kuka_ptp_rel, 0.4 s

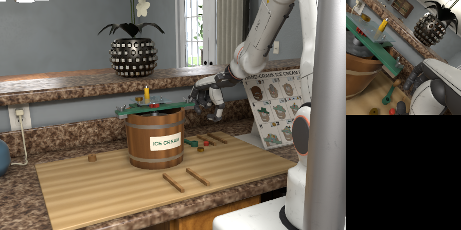R joints 19 11 118 75 27 -111, 667 -93 133, 24 2 -97, 94 23 24, 19, tips 24 38 154, 24 94 156, 9 62 105, -14 57 94, -30 55 84. Torso joints 572. Base. Camera -346 516 430, 88 -42 -24, -44 -90 -3

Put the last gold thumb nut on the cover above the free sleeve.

PTP_REL {A1 -2.29, A2 9.15, A3 -5.64, A4 -22.90, A5 0.75, A6 19.70}
GRIP(18.3)
